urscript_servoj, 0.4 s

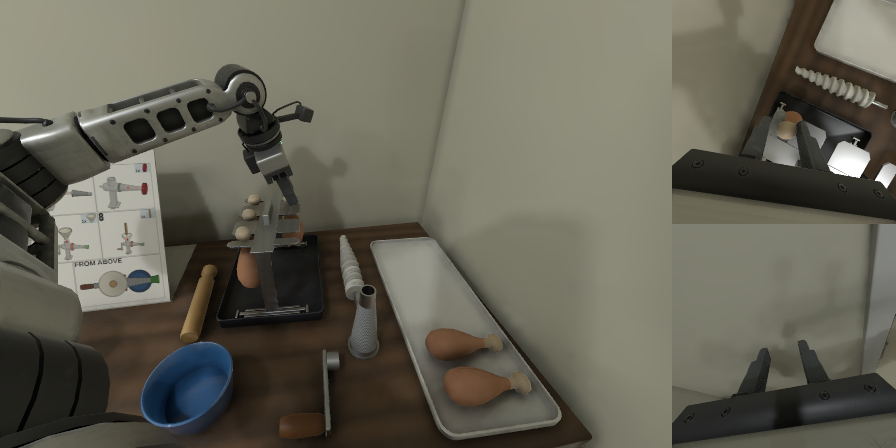R joints 28 144 59 117 -59 105 94, 198 -230 512, 78 -46 -43, -59 -77 -25, 40. L joints 116 79 -101 100 -90 83 -16, 463 427 175, 36 -1 -93, -56 -80 -21, 37. Torso joints 338. Base. Head 36 32. Camera 112 53 413, 69 50 -53, 59 -81 0
servoj([0.4965, 2.5099, 1.0375, 2.0352, -1.0273, 1.8381, 1.6326]) # right
rq_move(163) # right
servoj([2.0190, 1.3800, -1.7608, 1.7422, -1.5694, 1.4541, -0.2834]) # left
rq_move(168) # left
set_torso([0.338])
set_base([0.000, 0.000, 0.0000])
set_head([0.6292, 0.5594])

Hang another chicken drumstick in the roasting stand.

servoj([2.0584, 1.3616, -1.7146, 1.7311, -1.5279, 1.5322, -0.2890]) # left
set_base([0.000, 0.000, 0.0001])
